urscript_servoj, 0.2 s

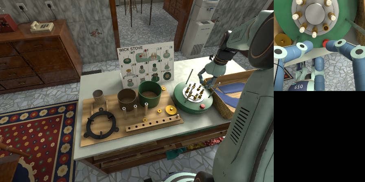R joints 34 25 91 5 58 103, 433 -291 1032, 0 0 -100, -76 -65 0, 26, tips 0 -21 147, 18 10 146, -18 11 146. Torso joints 287. Base. Head -12 50. Camera 47 194 1534, 63 -13 -77, -21 -98 0
servoj([0.5926, 0.4427, 1.5838, 0.0840, 1.0106, 1.8043])
rq_move(208)
set_thumb([0.000, -0.021, 0.147])
set_index([0.018, 0.010, 0.146])
set_middle([-0.018, 0.011, 0.146])
set_torso([0.287])
set_base([0.000, 0.000, 0.0000])
set_head([-0.2110, 0.8716])

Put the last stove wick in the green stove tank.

servoj([0.5894, 0.3138, 1.7693, 0.0840, 0.9609, 1.8037])
set_index([0.019, 0.010, 0.146])
set_middle([-0.019, 0.011, 0.146])
set_base([0.000, 0.000, 0.0001])
